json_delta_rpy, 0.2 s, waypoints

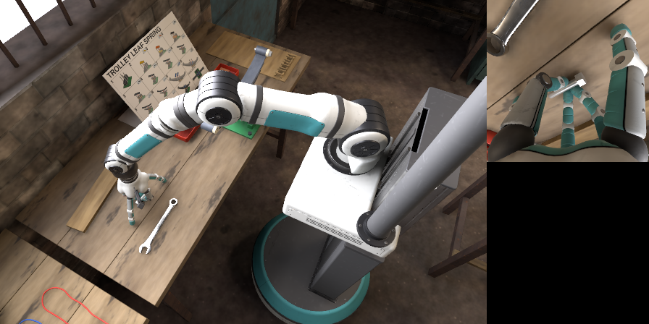R 654 279 864, 0 0 -100, 100 -2 0, 8, tips 0 -13 146, 94 -30 143, 7 10 146, -6 10 146, -91 -30 144. Base. Camera 94 580 1923, 24 -47 -85, -89 -45 0

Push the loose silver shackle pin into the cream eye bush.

{"arm": {"position": {"x": -0.4, "y": 0.3, "z": 4.6}, "grip": 0.00, "thumb": {"thumb_x": 0.0, "thumb_y": 12.8, "thumb_z": -7.6}, "index": {"index_x": -2.3, "index_y": 0.6, "index_z": 0.8}, "middle": {"middle_x": -6.1, "middle_y": -9.0, "middle_z": -6.5}, "ring": {"ring_x": 6.5, "ring_y": -10.6, "ring_z": -7.2}, "little": {"little_x": 1.1, "little_y": 0.3, "little_z": 0.6}}, "base": {"forward": 0.0, "left": 0.1, "turn_left": 0.0}}
